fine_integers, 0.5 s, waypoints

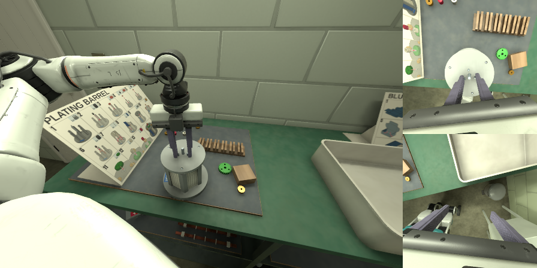R 384 -348 289, 0 0 -100, 0 -100 0, 128. L 373 264 168, 1 0 -100, 57 -82 1, 35. Head 32 38. Camera 143 46 489, 67 42 -62, 53 -85 0
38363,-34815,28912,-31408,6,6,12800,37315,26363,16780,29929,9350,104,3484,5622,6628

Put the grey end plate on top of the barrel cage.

38351,-34821,28915,-31407,28,3,12800,37313,26372,15692,29928,9343,115,1633,5619,6629
